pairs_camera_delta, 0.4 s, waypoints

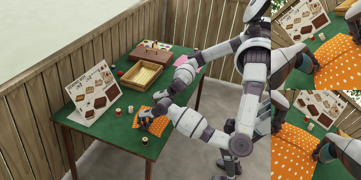R 162 129 1781, 0 81 59, -89 -27 36, 0, tips 21 51 154, 32 61 154, 6 59 154. L 66 233 1633, -1 81 58, 90 26 -35, 0, tips 21 -48 154, 30 -61 154, 6 -61 154. Base. Camera 1158, 1 -81 -58

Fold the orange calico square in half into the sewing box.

R: position x=-2 y=+3 z=+3 rotation rx=+0.3 ry=+0.0 rz=+0.1 thumb thumb_x=+3 thumb_y=+24 thumb_z=-9 index index_x=-3 index_y=-14 index_z=-6 middle middle_x=+1 middle_y=-6 middle_z=-3 | L: position x=-1 y=+4 z=+3 thumb thumb_x=+3 thumb_y=-25 thumb_z=-10 index index_x=-1 index_y=+14 index_z=-6 middle middle_x=+1 middle_y=+6 middle_z=-3 | base forward=+0 left=+0 turn_left=+0.0
